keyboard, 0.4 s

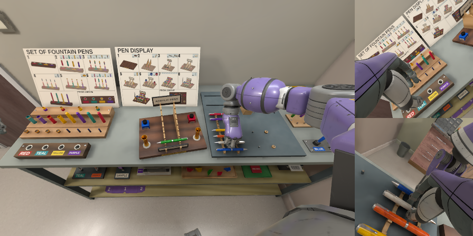R 233 555 326, 0 100 -5, 1 -5 -100, 9, tips 15 33 125, 24 57 127, 6 57 125, -10 40 66. L -501 324 206, 0 100 0, -16 0 -99, 28, tips 15 -25 124, 24 -68 125, 6 -68 125, -10 -40 66. Base. Head -21 50. Camera 590, 0 77 64, 100 0 0

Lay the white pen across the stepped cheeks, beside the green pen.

R> a9 r22 x9 thumb 0 5 -3 index -1 1 -1 middle 0 2 -1 ring 0 -1 -4
